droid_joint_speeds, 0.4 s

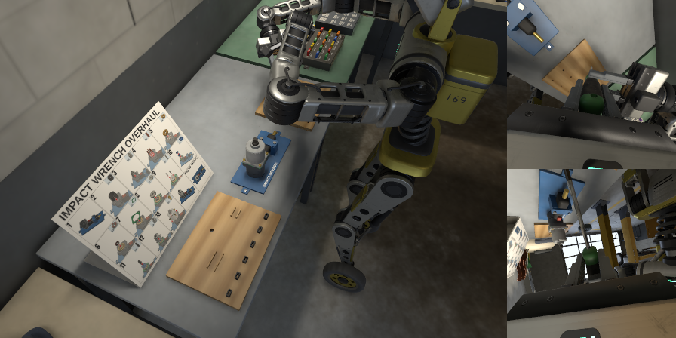R joints 82 19 -92 60 -29 86 -96, 442 18 219, -58 70 -42, -77 -64 0, 24. L joints 97 34 -87 114 -96 73 -58, 432 31 249, 28 -31 -91, 59 -70 42, 32. Torso joints 481. Base. Camera 126 927 911, 26 -56 -79, -91 -42 0

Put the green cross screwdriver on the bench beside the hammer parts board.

[0.00, 0.00, 0.00, 0.00, 0.00, 0.00, 0.00, 1.00, 0.00, 0.00, 0.00, 0.01, 0.00, 0.01, 0.01, 0.59, 0.000, 0.000, 0.000, 0.000]
